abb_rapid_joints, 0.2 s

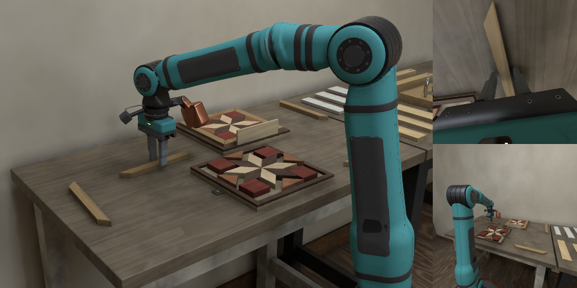R joints -24 5 104 0 71 105, 638 256 25, 0 0 -100, 99 15 0, 35. Base. Camera -562 841 615, 78 -50 -38, -54 -84 0
MoveAbsJ [-24.0,4.8,104.4,-0.1,70.5,105.2], vmax, fine, tool0;
g_MoveTo 35.4;
Set_base [0.0,0.0,0.0];

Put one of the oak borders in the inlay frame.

MoveAbsJ [-24.0,4.8,104.4,-0.1,70.6,105.2], vmax, fine, tool0;
g_MoveTo 0.0;
Set_base [0.1,-0.2,0.0];
